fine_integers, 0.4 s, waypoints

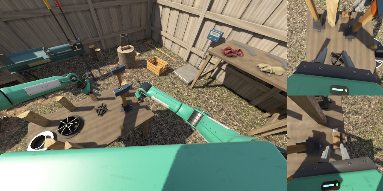R 632 18 98, 33 24 -91, 57 -82 -1, 34. L 616 332 195, 17 -47 -87, -94 -35 0, 52. Base. Camera 130 -1 785, 60 -3 -80, -4 -100 0
63247,1752,9791,-28144,-8707,-6031,3395,61618,33240,19515,22865,-15832,6073,5190,0,0,0

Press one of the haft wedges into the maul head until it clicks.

63302,2175,8113,-28493,-8044,-6092,3395,61598,33218,19543,22863,-15833,6077,5190,-4,1,3
